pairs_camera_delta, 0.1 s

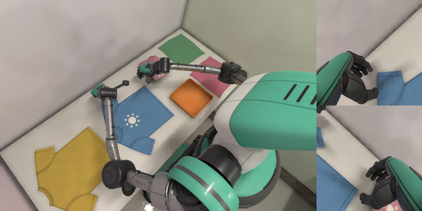R -79 -152 1081, -9 46 88, -80 -57 21, 39, tips 15 20 124, 21 74 126, 4 74 126, -12 75 122, -27 76 109. L -284 -44 1003, -9 47 88, 61 72 -32, 40, tips 15 -20 124, 21 -74 125, 4 -74 125, -12 -75 122, -27 -76 109. Base. Camera 992, 10 -46 -88

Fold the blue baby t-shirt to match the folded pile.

R: position x=-1 y=+12 z=+21 rotation rx=-0.1 ry=-0.1 rz=-0.4 thumb thumb_x=+0 thumb_y=+0 thumb_z=+0 index index_x=+0 index_y=+0 index_z=+0 ring ring_x=+0 ring_y=+0 ring_z=+0 | L: position x=+0 y=+5 z=+24 rotation rx=+0.4 ry=-0.1 rz=+0.5 grip=+1 thumb thumb_x=+0 thumb_y=+0 thumb_z=+0 index index_x=+0 index_y=+0 index_z=+0 middle middle_x=+0 middle_y=+0 middle_z=+0 ring ring_x=+0 ring_y=+0 ring_z=+0 | base forward=+0 left=+0 turn_left=+0.0
